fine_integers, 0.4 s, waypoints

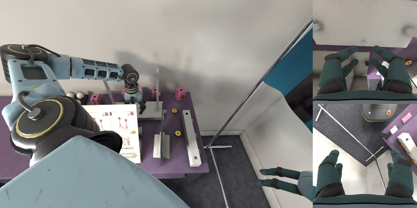R 368 -182 986, 0 0 -100, 0 100 0, 112, tips 19 -66 131, 19 66 131, -19 66 131, -19 -66 131. L 330 417 835, -7 -10 -99, 74 -67 2, 33, tips 19 25 131, 19 -24 131, -19 -24 131, -19 24 131. Base. Head 44 52. Camera 107 53 1416, 44 43 -79, 69 -72 0
36787,-18248,98584,0,-31395,23,11170,1859,-6584,13116,1857,6568,13122,-1857,6568,13122,-1857,-6569,13122,33008,41737,83485,28096,12436,-1666,3322,1858,2522,13146,1857,-2420,13120,-1857,-2416,13123,-1857,2398,13122,0,0,0,7645,9059

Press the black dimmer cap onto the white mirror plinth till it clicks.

36789,-18265,98580,-1,-31392,15,11170,1858,-6583,13117,1857,6567,13123,-1857,6567,13123,-1857,-6567,13123,29335,36448,81205,26123,12655,-5223,3931,1858,2753,13108,1857,-2786,13095,-1857,-2816,13079,-1857,2799,13070,2,2,0,7618,9056
